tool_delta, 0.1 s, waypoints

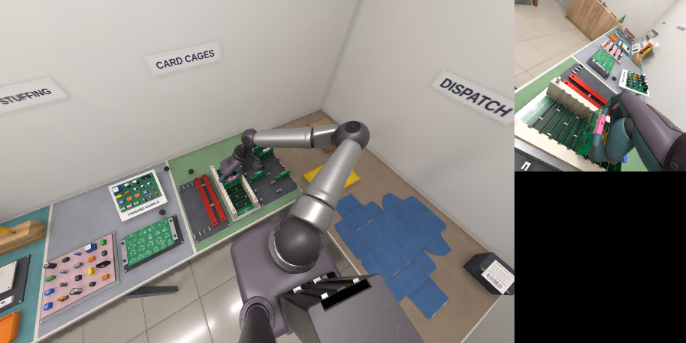R -120 703 418, -1 100 2, -87 0 -48, 22, tips 17 21 107, 17 71 107, 6 45 62, -10 43 56, -22 42 51. Base. Camera 825, 0 84 55, 100 0 0

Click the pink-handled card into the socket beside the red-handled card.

R501500534500500500485t500507498i501492498m500500500r500499500l501499501 B500500500
